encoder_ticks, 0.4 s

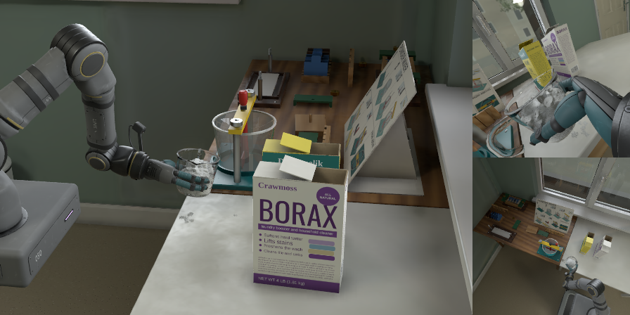R joints -37 50 27 121 59 -85 56, 407 308 95, 76 56 -34, 59 -81 0, 80, tips 8 -11 102, 18 84 105, 2 81 106. Torso joints 540. Base. Camera 744 -1123 821, -15 89 -42, 99 16 -1
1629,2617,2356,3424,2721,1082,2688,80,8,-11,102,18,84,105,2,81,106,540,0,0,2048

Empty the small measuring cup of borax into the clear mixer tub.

1596,2536,2391,3485,2618,1144,2655,66,13,33,104,17,56,106,4,57,102,540,0,0,2048
